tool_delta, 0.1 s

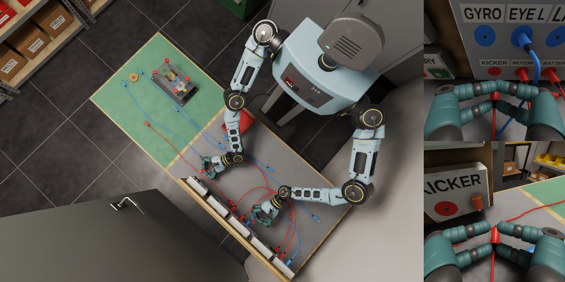R -49 1339 37, -81 47 -36, -40 0 92, 7, tips 19 -12 106, 19 11 105, -19 10 105, -19 -11 105. L 219 1293 -213, -60 47 -65, -73 0 68, 0, tips 19 5 107, 19 -3 104, -19 -10 110, -19 10 110. Base. Camera 2213, 0 99 15, 100 0 0

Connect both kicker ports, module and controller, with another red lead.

R493501505500500500508t500496503i500505504m500505504r500495504 L500500500t500484484i500520479m500525469r500475469
